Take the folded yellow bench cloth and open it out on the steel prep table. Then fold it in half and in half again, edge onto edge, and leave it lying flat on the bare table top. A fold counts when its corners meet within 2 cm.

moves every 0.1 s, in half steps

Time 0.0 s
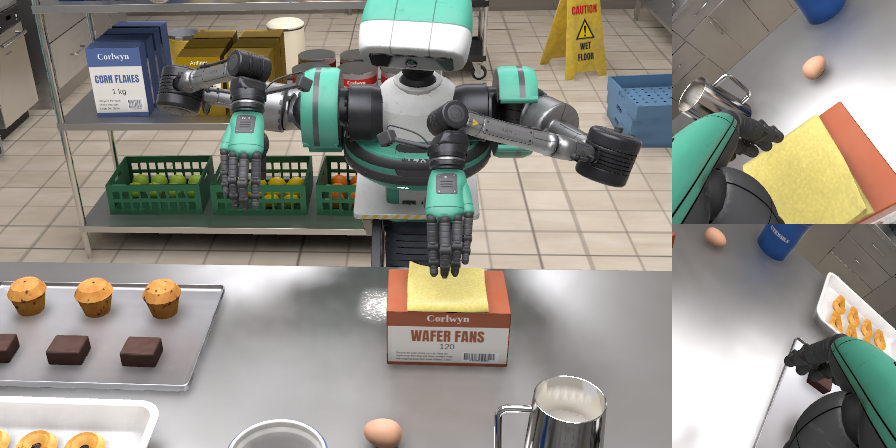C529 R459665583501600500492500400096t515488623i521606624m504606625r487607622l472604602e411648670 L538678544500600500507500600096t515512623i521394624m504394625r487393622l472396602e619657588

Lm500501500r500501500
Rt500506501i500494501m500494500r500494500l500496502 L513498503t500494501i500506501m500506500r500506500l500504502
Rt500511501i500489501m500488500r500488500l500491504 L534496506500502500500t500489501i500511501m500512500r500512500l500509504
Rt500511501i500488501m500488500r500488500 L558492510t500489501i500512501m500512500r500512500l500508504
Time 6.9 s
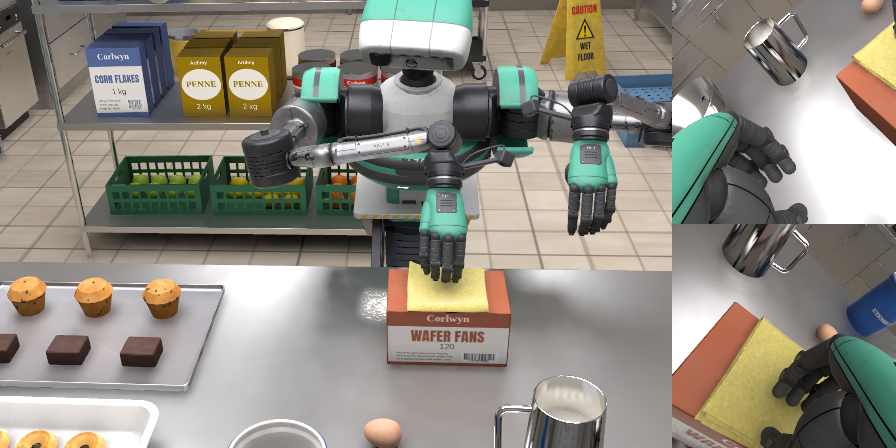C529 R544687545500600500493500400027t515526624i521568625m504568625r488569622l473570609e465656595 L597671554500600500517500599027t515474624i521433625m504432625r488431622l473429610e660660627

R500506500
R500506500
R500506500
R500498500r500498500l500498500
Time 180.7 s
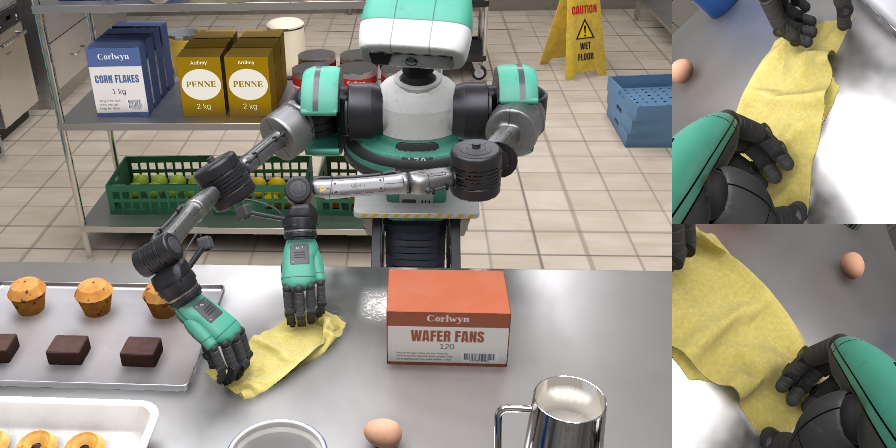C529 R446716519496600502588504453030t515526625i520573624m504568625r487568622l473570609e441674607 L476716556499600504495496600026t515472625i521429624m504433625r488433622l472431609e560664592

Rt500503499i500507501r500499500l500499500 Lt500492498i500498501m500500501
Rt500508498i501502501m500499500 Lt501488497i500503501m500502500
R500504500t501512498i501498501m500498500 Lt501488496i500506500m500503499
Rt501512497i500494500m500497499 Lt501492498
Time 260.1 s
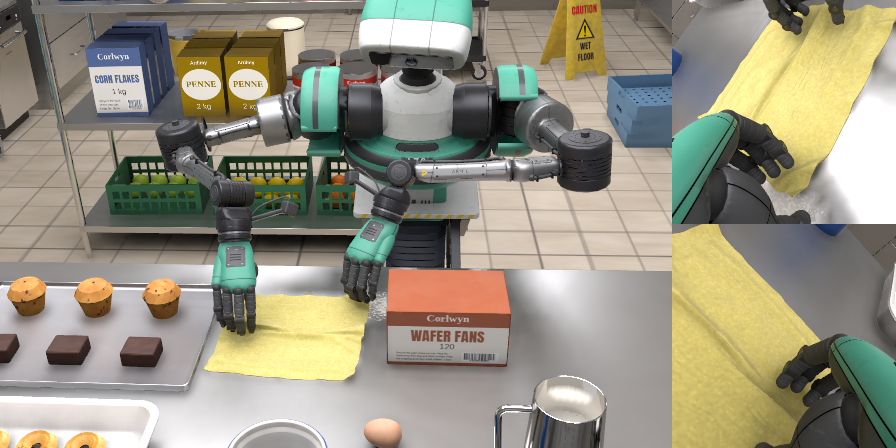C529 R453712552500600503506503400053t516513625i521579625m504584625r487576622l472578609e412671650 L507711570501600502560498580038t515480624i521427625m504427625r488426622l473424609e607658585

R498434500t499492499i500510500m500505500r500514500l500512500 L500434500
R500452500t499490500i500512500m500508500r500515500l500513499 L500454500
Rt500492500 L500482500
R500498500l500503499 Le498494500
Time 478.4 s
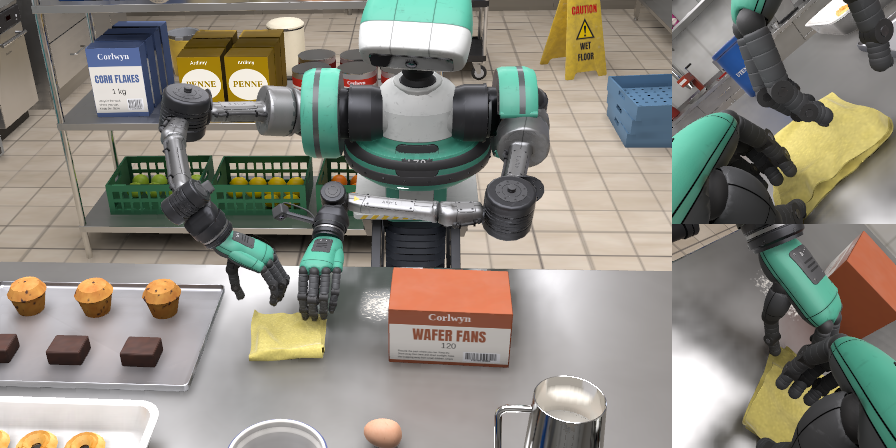C529 R460703555500600500600500502045t515517624i521577625m504577625r487577622l473579609e420646632 L483714554493591460515541590020t515470624i521436625m504435626r487436622l473433609e576683589

hold
Rt515506501i501511500m500505501r500501500
Rt541528493i502533495m500521503r500512501l499504500
Rt552550477i505554482m500545498r498534498l495513498
Rt538565460i505549477m500560485r497553487l491529489
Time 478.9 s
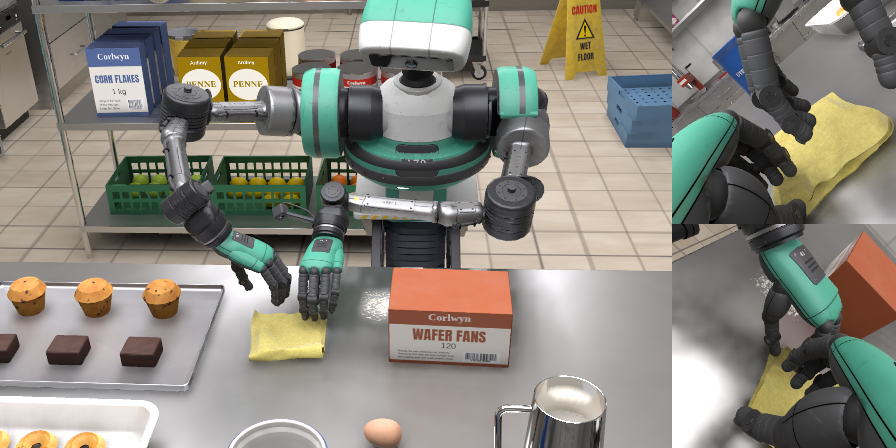C529 R460703555500600500600500502049t553539620i523608621m504598628r487590623l471584609e420646632 L483714554493591460515541590020t515471624i521436625m504435626r487436622l473433609e576683589

Rt500566454i504531480m501549480r496553476l490534482
Rt486544468m501531482r497534479l493527481
Rt489519485i500507493r500508494l497511491
Rt496501501i497494506m500513491r501499501l499504496 L495504503
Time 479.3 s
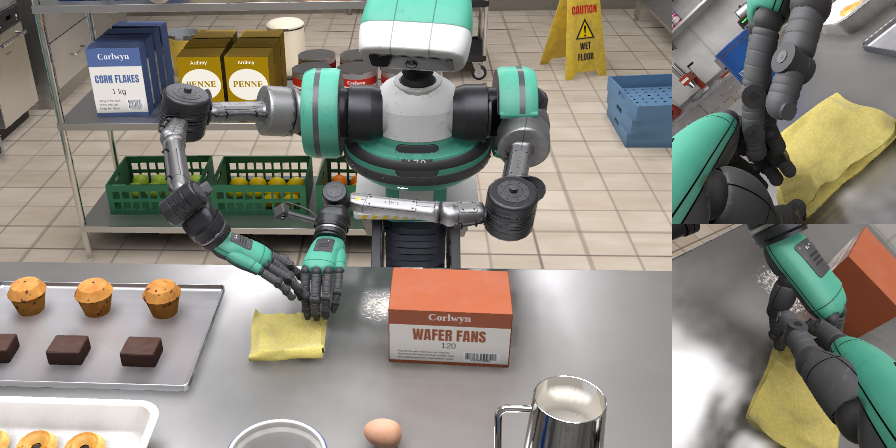C529 R459704555499600500600501501018t558602575i527639601m504631620r482640602l462618590e420647632 L484714554492591460514541590020t515471624i520436625m504435626r487436622l473433609e577683589

Rt498485510i491464524m499473506r502475515l500493506
Rt489471513i490431528m500427490r505427510l505459514 Li502500501
Rt477459507i494422517m501417458r507405476l513427495
Rt468455495i499442502m502442450r506428451l515431467 Li501500500
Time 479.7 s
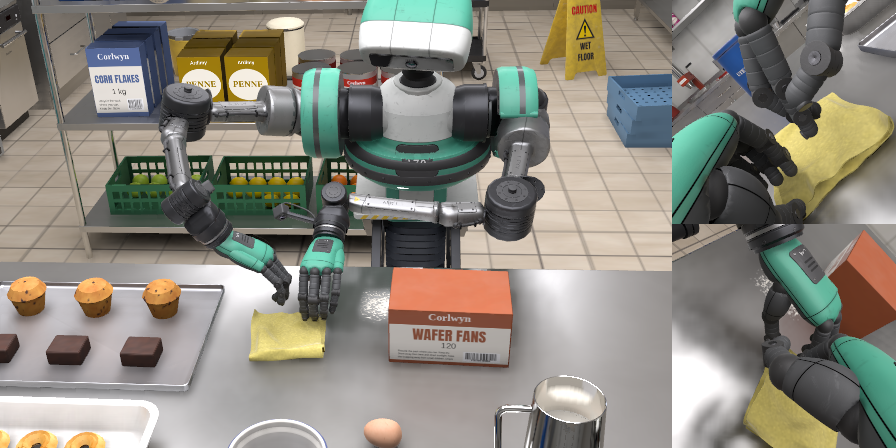C529 R460703555500600500600500501000t551584587i517593627m504581623r486591620l465594603e420646632 L483714554492591460515541590020t515470624i521435626m504435626r487436622l473433609e576683589

Rt477469494i501470496m502481463r503471453l506460457 Li499500500
Rt485482494r501496478l505490474
Rt495496497i500496499m501500495r500500493l504500493 Li499500500
R500502500t497497498i500497499m500500498l501500497 Lt500501500
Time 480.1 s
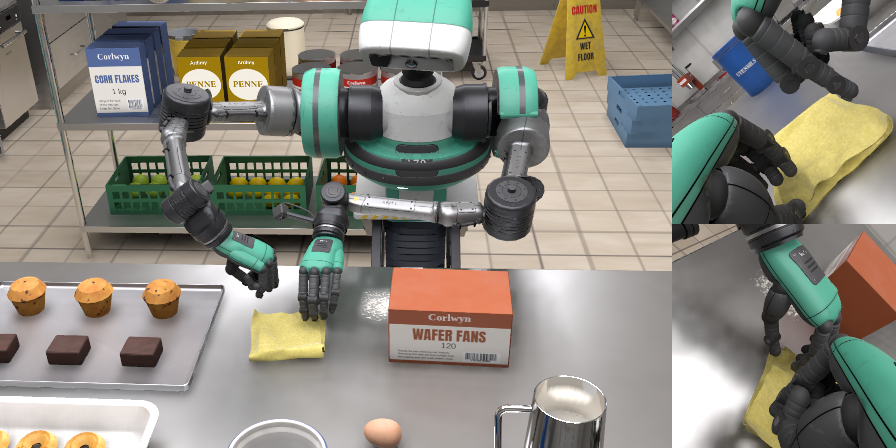C529 R460703555500600500600500502000t523546581i517550625m506544576r490540568l477538563e420646632 L483714554493591460515541590020t515470624i521435626m504435626r487436622l473433609e576683589

R500522502
R501544504t499498500
R499548504
R497538503
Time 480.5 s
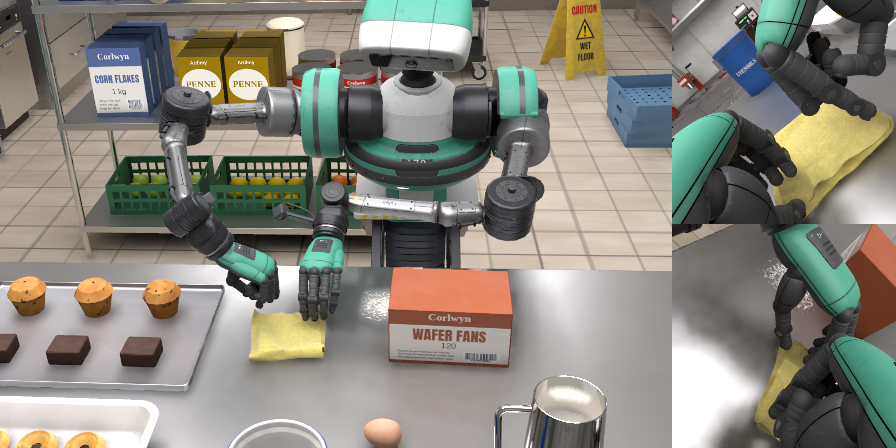C529 R460710555500600500600500502000t521544580i517548624m506544574r490540566l477538560e420648632 L483714554493591460515541590020t515470624i521436626m504435626r487436622l473433609e576683589

R489524505
R483514504
R479510505
R481508505
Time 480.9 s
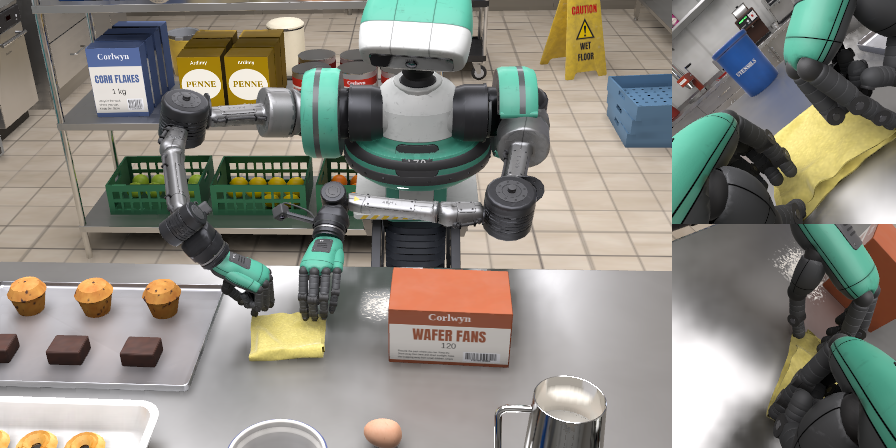C529 R456715556500600500600500501000t521544580i517548624m506544574r490540566l477538560e419650632 L483714554493591460515541590020t515470624i521436626m504435626r487436622l473433609e576683589

R488504503
Lt500502501
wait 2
R500500500
R498502500
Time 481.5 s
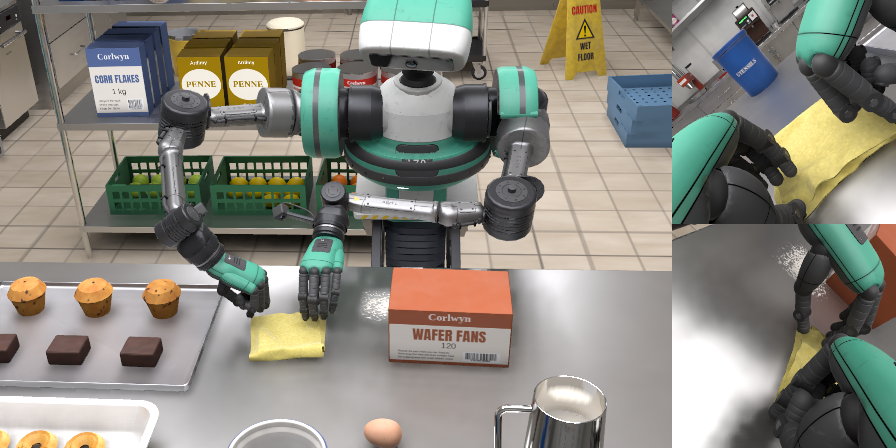C529 R455715556500600500600500501000t521544580i517548624m506544574r490540566l477538560e419650633 L483714554493591460515541590020t515471625i521436626m504435626r487436622l473433609e576683589

Lt500502500
R500502500
R500504500
hold
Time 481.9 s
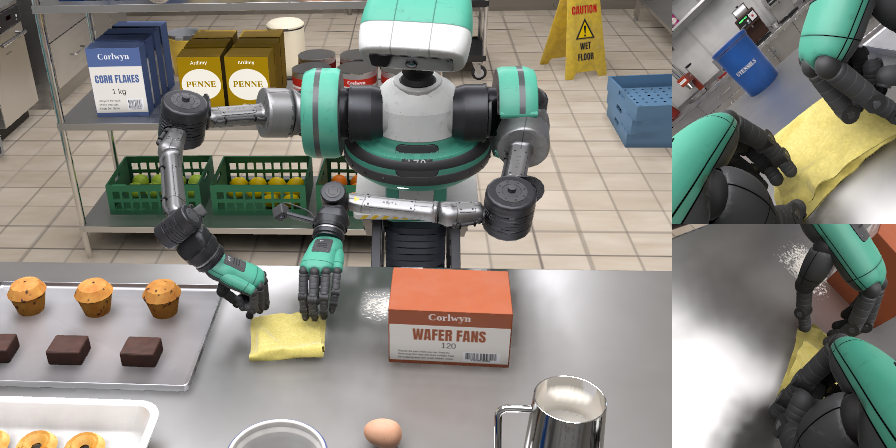C529 R455716556500600500600500501000t521544580i517548624m506544574r490540566l477538560e419651633 L483714554493591460515541590020t515471624i521436626m504435626r487436622l473433609e576683589

R498502500
R498502500i500501501 Lt501502500
R498504500
R498506500i500501500
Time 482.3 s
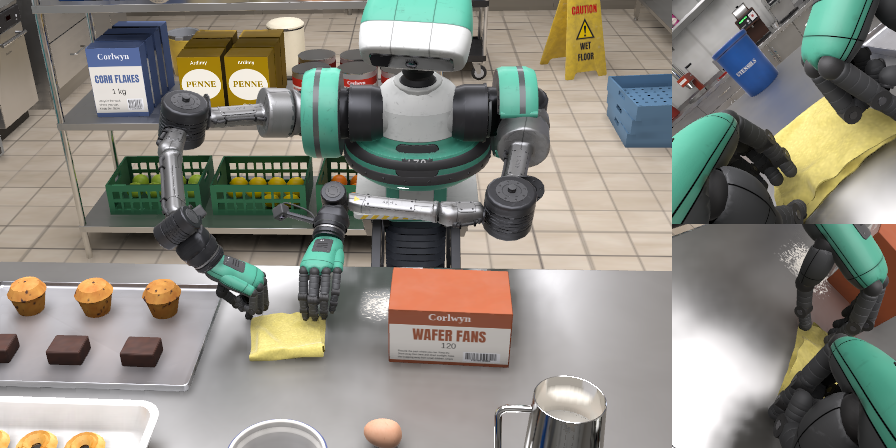C529 R454716556500600500600500501000t521544580i517547624m506544574r490540566l477538560e419651633 L483714554493591460515541590021t515471624i521436626m504435626r487436622l473433609e576683589

R500500500i500501500 Lt500501500
hold
hold
Ri500502501
hold
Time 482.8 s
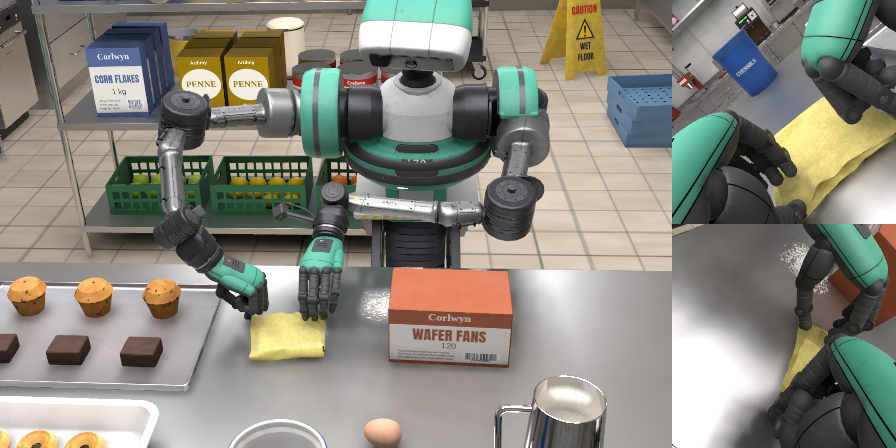C529 R454716556500600500600500501000t521544580i518546624m506544574r490540566l477538560e419651633 L483714554493591460515541590020t515471624i521436626m504435626r487436622l473433609e576683589

hold
R496496501i499502501 L500492500
R492492502 L502484500
R491484504e499484506 L513480493t500500501e503496497
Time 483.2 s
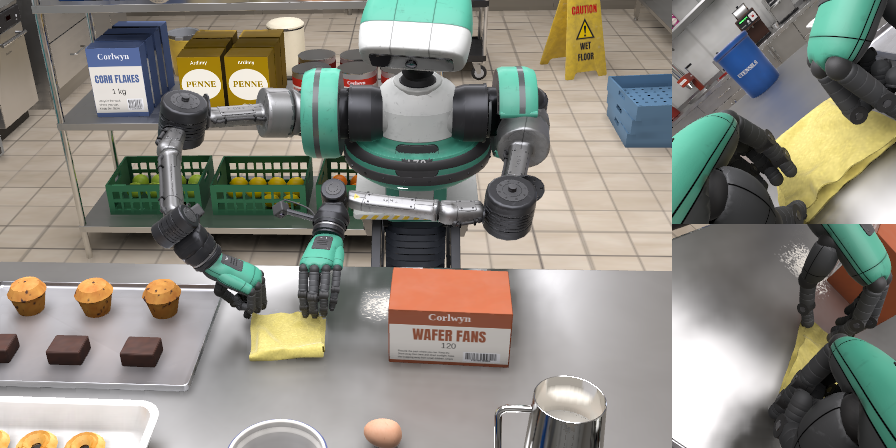C529 R453715556500600500600500502000t521544580i517548625m506544574r490540566l477538560e419651633 L483712554493591460515541590021t515472624i521436626m504435626r487436622l473433609e576682589

R492476510 L525484484t500499500e525492492
R502468516 L532494478
R507470519 L530504478
R505480513 L518506487
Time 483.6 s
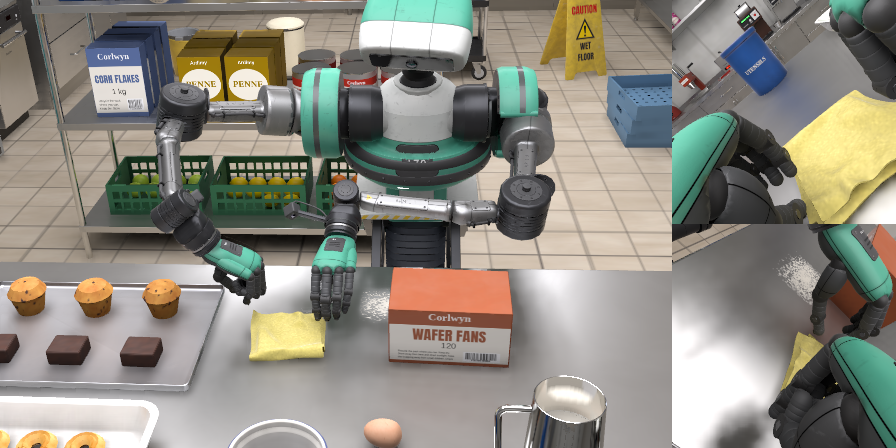C529 R453709560500600500600500501000t521544580i517548625m506544574r490540566l477538560e417648637 L489712550493591460515541590020t515471624i521436626m504435626r487436622l473433609e582682588

hold
L501500498
hold
R506500501
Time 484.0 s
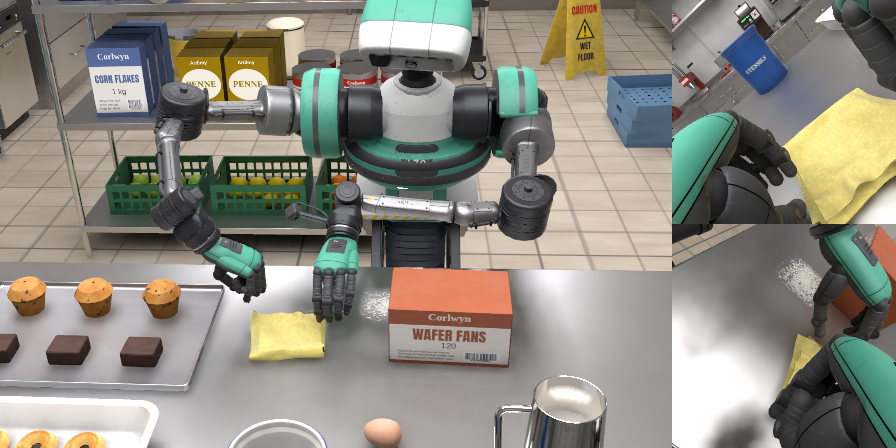C529 R453709560500600500600500501000t521544580i517548625m506544574r490540566l477538560e417648637 L490712549493591460515541590020t515471624i521436626m504435626r487436622l473433609e583682587

R527498502 L498504500
R551496500 L498510500
R565502494 L499512502
R566514490 L500510500
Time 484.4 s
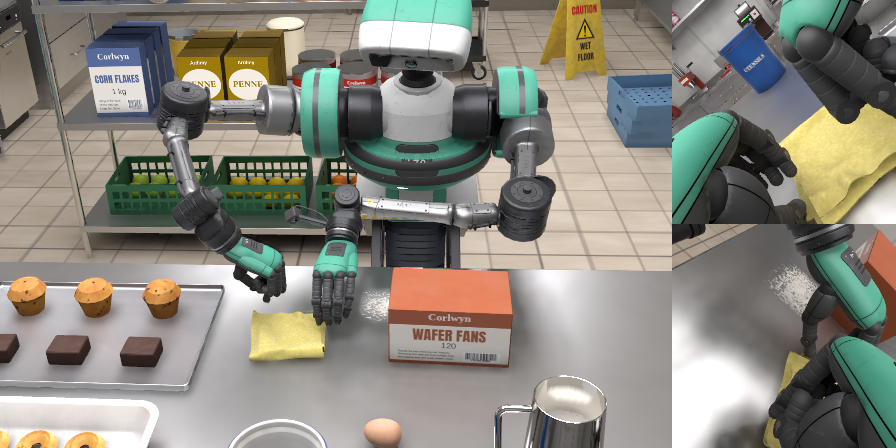C529 R464709559500600500600500502000t521544580i517548625m506544574r490540566l477538560e418646635 L489714550493591460515541590020t515471624i521436626m504435626r487436622l473433609e582683588

R549526490 L500508500
R529530491 L500506500
R511520495
R504506499
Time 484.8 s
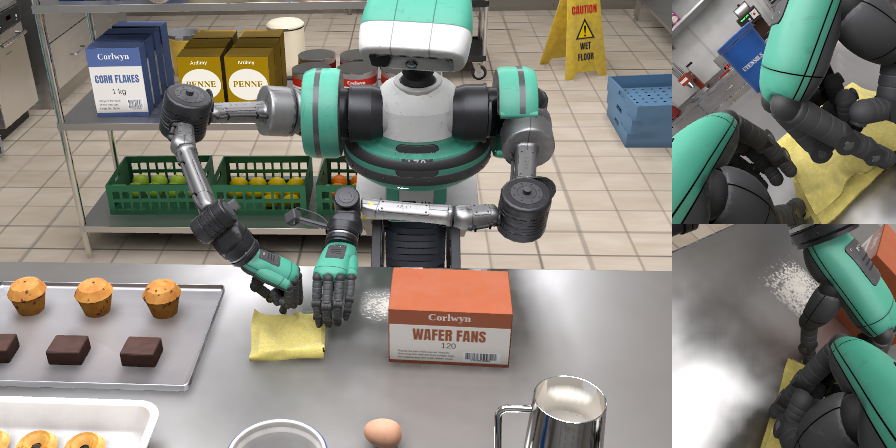C529 R470714558500600500600500501000t521544580i517548625m506544574r490540566l477538560e421647631 L489715549493591460515541590019t515470624i521436626m504435626r487436622l473433609e582683588

R500500500
hold
Lt500502501
R500502500
hold
R500502500
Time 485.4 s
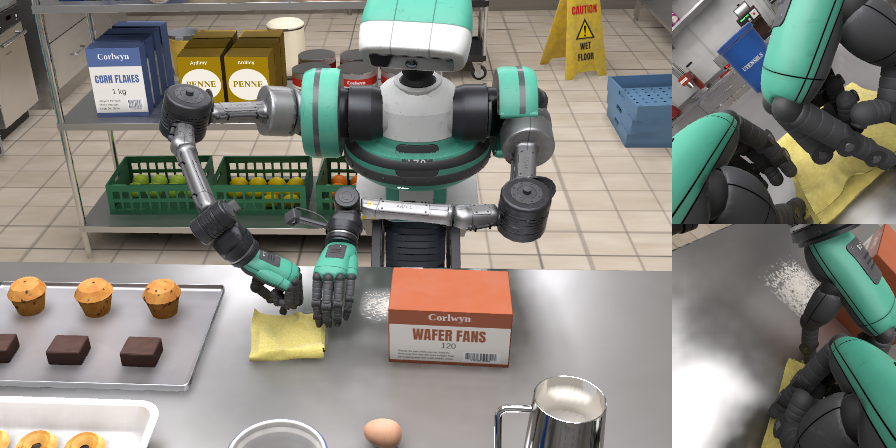C529 R470715558500600500600500501000t521544580i517548625m506544574r490540566l477538560e421647631 L489715549493591460515541590019t515469624i521436626m504435626r487436622l473433609e582683588

R500504500 Lt499503501
hold
R500502500
R500502500 Lt499504501
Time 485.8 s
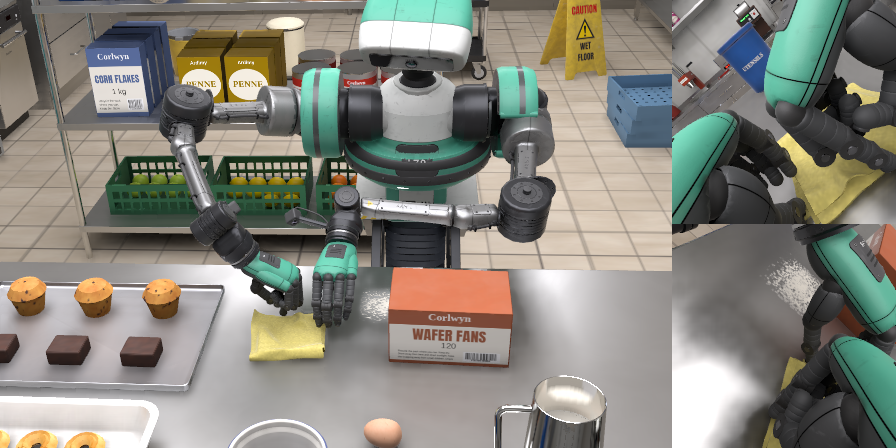C529 R470715558500600500600500501000t521544580i517548625m506544574r490540566l477538560e421647630 L489715549493591460515541590019t515469625i521436626m504435626r487436622l473433609e582683588

R500504500 Lt500504500
R500504500
Lt500505500
L500500500
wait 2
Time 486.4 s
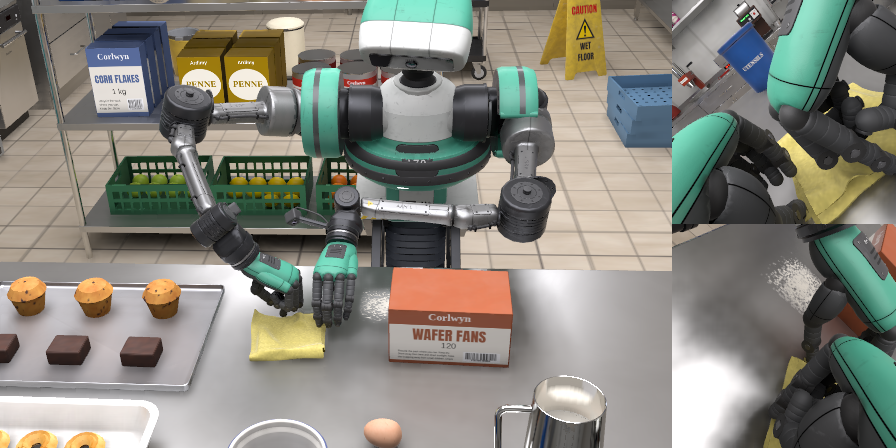C529 R470716558500600500600500501000t521544580i517548625m506544574r490540566l477538560e421647630 L489714549493591460515541590020t515471624i521436626m504435626r487436622l473433609e582683588

Ri500499500
Lt499503501
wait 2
Ri500501500
R504498499
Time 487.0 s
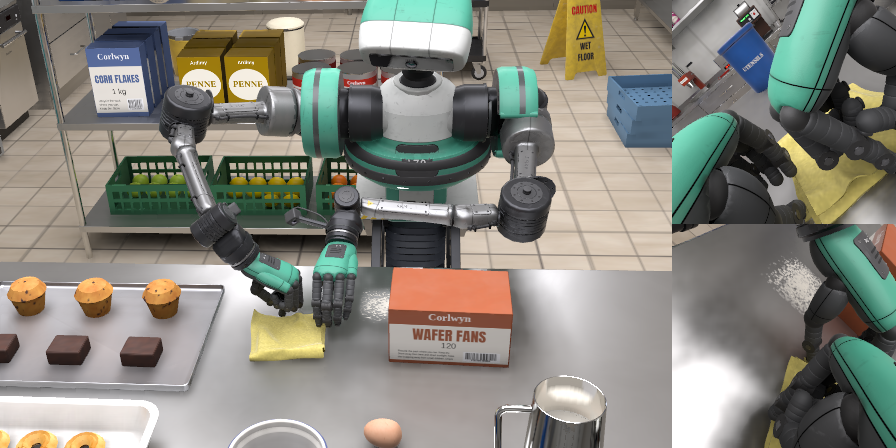C529 R470716558500600500600500501000t521544580i518546624m506544574r490540566l477538560e421647630 L489714549493591460515541590020t515471625i521436626m504435626r487436622l473433609e582683588

R506498499 L500502502
R507500496 L501502504
R507500496i500502501 L501502504
R507500496 L501502504
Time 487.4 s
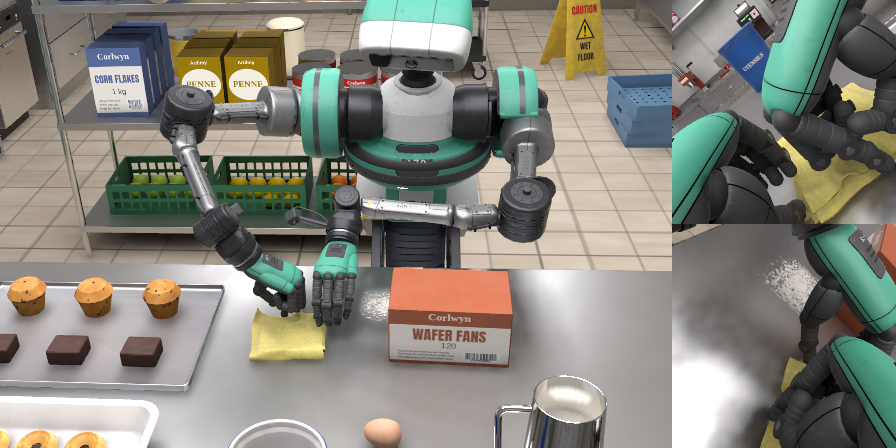C529 R471716557500600500600500501000t521544580i518546624m506544574r490540566l477538560e421647629 L489714550493591460515541590020t515471624i521436626m504435626r487436622l473433609e582683588

R506498499 L501500504
R504498499i499502501
R502500500 Lt500503501
L500502500t501503500
Ri500501500
